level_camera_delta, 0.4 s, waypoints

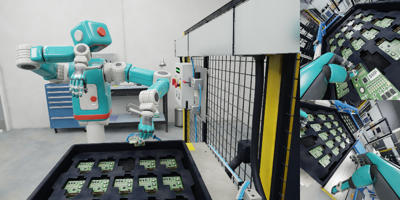R -251 120 738, 0 100 0, 2 0 -100, 63, tips 10 -8 81, 14 69 82, 3 70 83, -8 70 80, -19 69 68. L -45 288 667, -26 96 5, -11 -8 99, 0, tips 10 -25 83, 10 -38 83, 4 -29 43, -6 -27 39, -14 -27 35. Camera 389, -1 21 98, 100 3 0

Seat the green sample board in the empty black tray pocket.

R500500500500500500500 L463532446500500500500t501490496i502510496m500500501r500501501l500500500
